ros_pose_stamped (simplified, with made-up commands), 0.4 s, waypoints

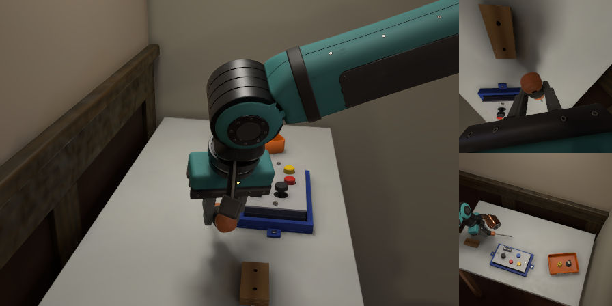R 747 157 73, 24 -31 -92, 82 57 3, 30. Camera 497 747 470, 34 -84 -42, -92 -39 3
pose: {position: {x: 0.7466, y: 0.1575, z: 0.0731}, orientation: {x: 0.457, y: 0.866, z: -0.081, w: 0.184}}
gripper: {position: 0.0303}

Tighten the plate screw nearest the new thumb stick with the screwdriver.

pose: {position: {x: 0.7320, y: 0.1406, z: 0.1331}, orientation: {x: 0.485, y: 0.874, z: -0.001, w: 0.043}}
gripper: {position: 0.0000}
